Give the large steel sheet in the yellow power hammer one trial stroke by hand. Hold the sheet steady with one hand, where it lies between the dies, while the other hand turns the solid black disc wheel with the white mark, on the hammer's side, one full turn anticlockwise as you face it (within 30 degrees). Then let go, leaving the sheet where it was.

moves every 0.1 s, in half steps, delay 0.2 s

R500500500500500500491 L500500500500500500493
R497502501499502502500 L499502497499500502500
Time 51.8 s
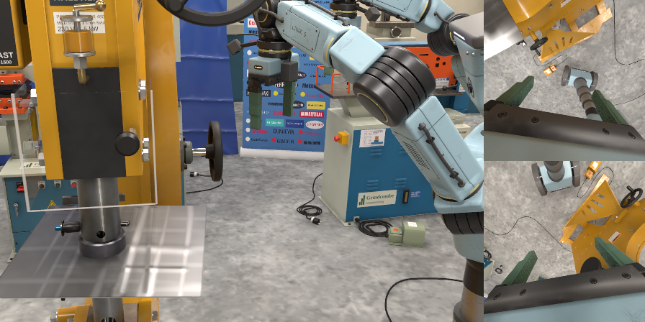C520 R559562582500600500444500417110e627539584 L516574510500600500557500582110e558543454

R493508501496504505491 L498506495497502503489
R486514503494508509500e512496524 L497510490493502508500
R476522506490514515491e517496539 L495516485488504513493
R467532506485518520500e524496553 L494524478484506517500
R460540510483522526491e527500562 L491528475481506520494
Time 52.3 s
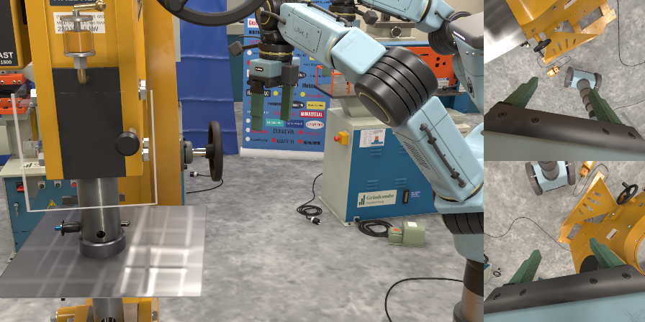C520 R557564583495600497440494420085e628539587 L515576508496600496558506582089e559543453

R452546511479528530500e529506572 L489532470477506525500
R448550511478532534491e529510572 L488536465474508526492
R443550514477532536500 L487538462472510527500
R440552515474532537491 L483538461471510529493
R439554517474534539500 L481538462470510531500e501508481
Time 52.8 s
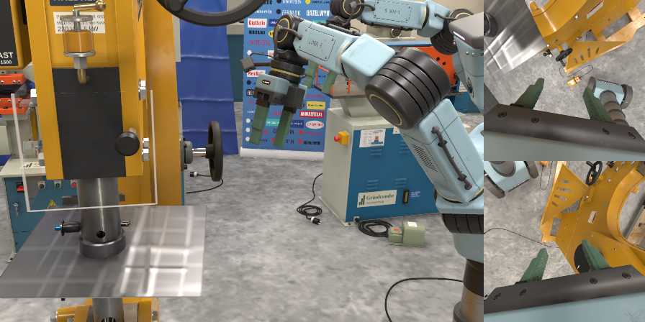C520 R545576585466593484428464441065e635540603 L512584500473593477558535573074e562543448

R439554519474536539491 L483536463472510532493e498510484
R439552519474536539500 L481536462472510532500e498508488
R441550519476536538493 L479534461470508531494e487516488
R440550521476536538500 L478534463471508529500e480520490
R438552520475536540500 L476534464471510529500e484514496
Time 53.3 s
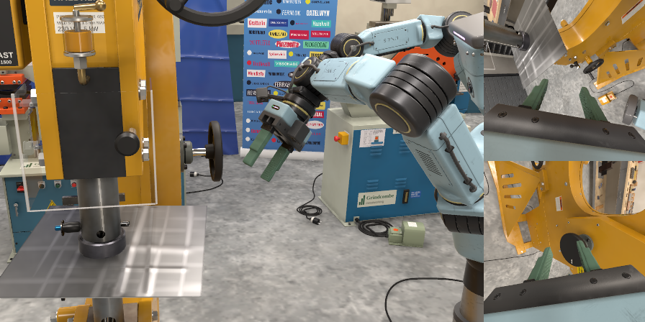C520 R528590590431569481434428477041e639542613 L507594490445572458548569554055e563544444

R448544518478530534500 L478528468474508526500
R464530516483522526500e464510471 L486520477480506522500
R472524517487520521500e470520494 L490514483484504517500
R473526519490520520500 L489514485485504516500
R464532516487522523500 L484518481482506519500
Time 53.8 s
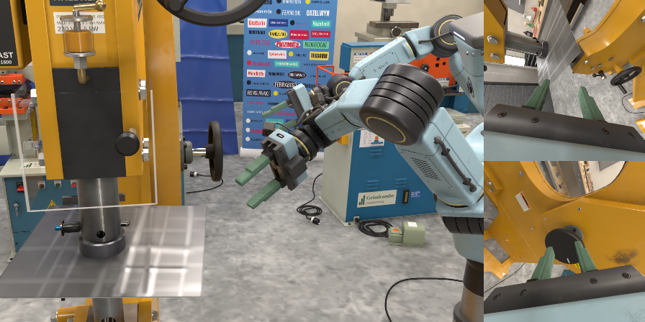C520 R515601594410542491457410509040e631543605 L502602481427545449532589532054e559547443

R453538516479526530500e444556510 L479524472478508523500
R451540519478530532500e443578529 L477526471477508525500
R457540522479528530500e447588535 L477522476477508525500
R463534517483524527500e455588532 L480518479478506522500e471520519
R470526511487520523500e464580524 L486514481482506519500e471530503
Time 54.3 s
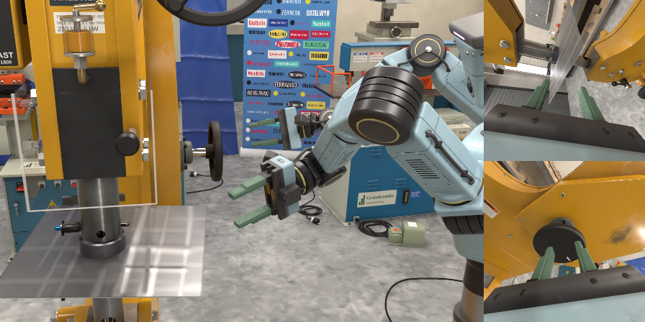C520 R504611599402519509485406531040e619556607 L496608475417518447514598513054e555549447

R479520509489516517500e474562516 L489512485488504513500e477528497
R487512506493510512500e485544511 L493508491493502508500e487516501
R494506504498504506500e493524508 L497502497496502505500
R499502504499502502500
hold
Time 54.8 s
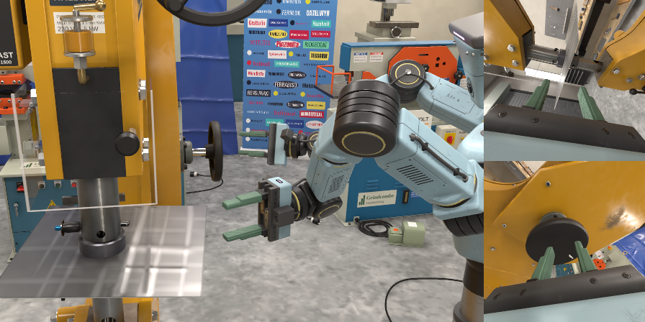C520 R497617602403504522506409542040e610574613 L493611472414501450501600500054e548555449

hold
R499502497500500500460 L498502499500498500496
R491502496 L491502494
R481502493e493518497 L482502486500500500491
R472500489e489530500 L472502478
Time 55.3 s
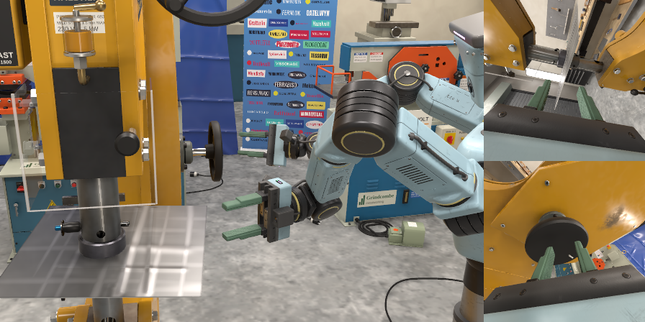C520 R497617602403503523507409542033e610576613 L493611471414500450500600500050e548555450

R468500489e488534497 L465502475500500500490
R467500491e486538497 L459502473
R471502493e489534496 L459504473500498500493
R475500492e489522489 L460502475
R479500494e490516487 L465502480500500500492
